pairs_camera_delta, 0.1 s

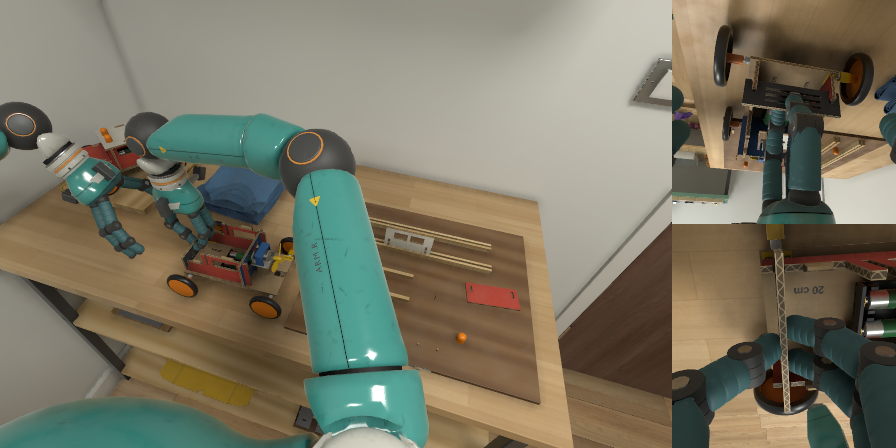R -283 32 712, 2 72 69, 96 17 -21, 0, tips 0 -8 144, 12 7 146, -12 7 146. L -355 -3 673, 55 63 55, 9 -70 71, 120, tips 0 69 145, 12 -68 146, -12 -68 146. Base. Camera 621, 3 -71 -71

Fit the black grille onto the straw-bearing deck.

R: position x=+0 y=+7 z=+7 thumb thumb_x=+0 thumb_y=+15 thumb_z=-8 index index_x=+0 index_y=-12 index_z=-5 middle middle_x=+0 middle_y=-12 middle_z=-6 | L: position x=+0 y=+0 z=+0 grip=-1 thumb thumb_x=+0 thumb_y=+0 thumb_z=+0 index index_x=+0 index_y=+0 index_z=+0 middle middle_x=+0 middle_y=+0 middle_z=+0 | base forward=+0 left=+0 turn_left=+0.0
